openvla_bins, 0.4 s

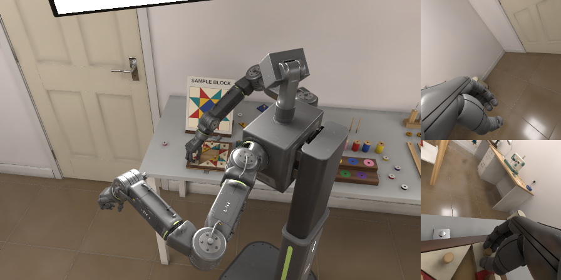R -72 92 1696, 1 76 64, -81 38 -44, 13, tips 11 24 105, 19 48 104, 5 50 102, -8 36 49, -18 35 44. L -315 224 1209, 0 76 65, 89 29 -35, 17, tips 13 -25 104, 20 -54 105, 5 -54 105, -8 -33 56, -18 -33 50. Base. Camera 1200, -1 -76 -65

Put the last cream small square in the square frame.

128 120 121 128 128 128 60 128 128 128 128 130 129 129 130 129 128 128 128 128 128 128 128 128 128 128 128 128 54 128 128 128 128 128 128 128 128 128 128 128 128 128 128 128 128 128 128
